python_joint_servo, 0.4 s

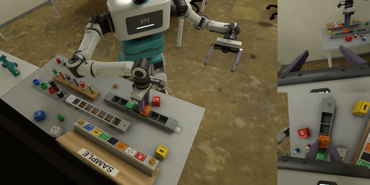R joints 84 30 -78 90 -95 99 16, 495 -136 95, -1 -1 -100, 68 -74 0, 39. L joints -27 46 38 118 -69 62 -56, 423 320 148, 64 -70 -32, -74 -67 -1, 128. Torso joints 362. Base. Camera 949 -246 771, -63 12 -77, 30 95 -9
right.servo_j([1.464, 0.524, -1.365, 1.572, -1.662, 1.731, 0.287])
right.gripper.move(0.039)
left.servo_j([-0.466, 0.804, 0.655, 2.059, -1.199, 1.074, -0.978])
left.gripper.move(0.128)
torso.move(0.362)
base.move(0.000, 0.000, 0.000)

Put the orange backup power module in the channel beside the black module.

right.servo_j([1.456, 0.519, -1.369, 1.568, -1.670, 1.721, 0.286])
right.gripper.move(0.030)
left.servo_j([-0.465, 0.804, 0.654, 2.058, -1.198, 1.074, -0.980])
